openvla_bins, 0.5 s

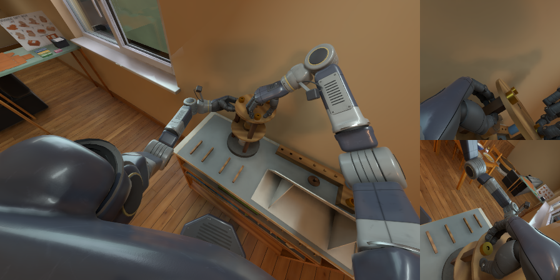R 195 -100 559, 0 57 82, -99 -10 7, 36, tips 15 21 124, 24 72 125, 6 72 125, -10 40 66, -21 39 59. L 138 -153 671, 82 47 -33, -58 67 -47, 14, tips 15 -32 124, 24 -61 125, 6 -61 125, -10 -43 56, -22 -42 51. Base. Head 23 55. Camera 725, 0 -57 -82

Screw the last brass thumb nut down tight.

128 127 128 128 130 131 49 129 133 128 127 124 128 128 124 128 128 128 128 128 128 128 128 128 128 128 128 128 0 128 128 128 128 128 128 128 128 128 128 128 128 128 128 128 128 128 128 128 128
